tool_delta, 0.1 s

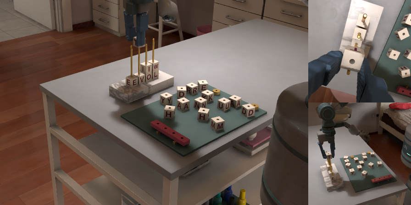R -36 489 1336, 0 100 0, 69 0 -72, 29. Base. Camera 679, 1 47 88, 100 -2 0

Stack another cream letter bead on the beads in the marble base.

R501500525500500499496 B500500500
